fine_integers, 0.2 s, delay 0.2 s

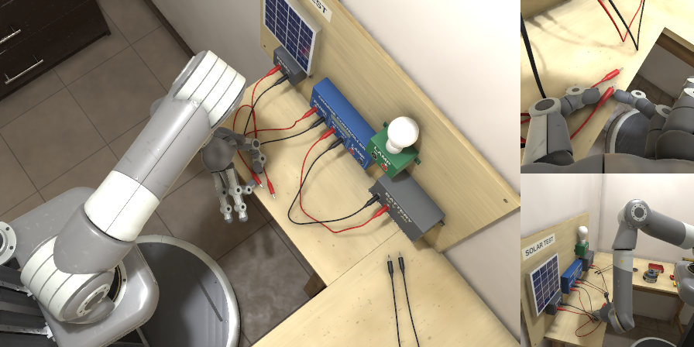R 482 93 14, 40 -68 -62, -78 -60 16, 22, tips 0 -24 158, 30 124 157, 0 21 160, -30 125 157. Base. Camera 272 -275 1388, 15 26 -95, 85 -52 0
48214,9320,1392,22323,-9939,9703,2189,0,-2373,15821,3034,12436,15727,0,2146,16019,-3034,12452,15721,0,0,0

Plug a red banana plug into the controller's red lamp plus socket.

48197,9241,978,22335,-9939,9686,2171,0,-2337,15803,3034,12410,15799,0,2188,16059,-3034,12438,15747,12,0,-1
